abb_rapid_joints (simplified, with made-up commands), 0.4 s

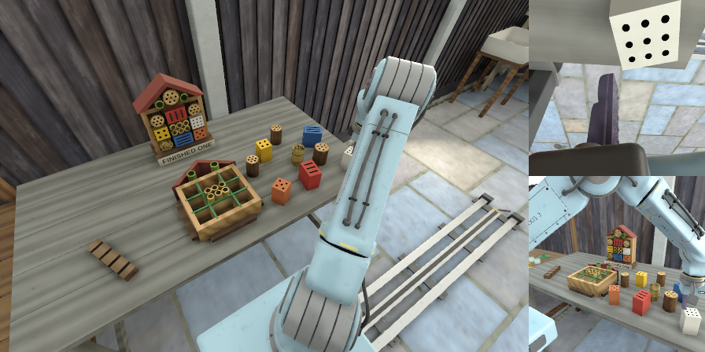R joints 58 48 6 82 -22 58 -82, 408 -487 113, 0 0 -100, 29 -96 0, 64. Torso joints 529. Base. Camera 7 143 716, 57 -35 -74, -53 -85 0
MoveAbsJ [58.2,48.0,6.4,82.4,-21.7,58.4,-82.4], v10, fine, tool0;
g_MoveTo 64.2;
Set_torso [529.2];
Set_base [0.0,0.0,0.0];

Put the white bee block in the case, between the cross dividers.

MoveAbsJ [57.3,50.5,6.6,81.3,-21.3,56.9,-81.5], v80, fine, tool0;
Set_base [0.0,0.2,0.0];
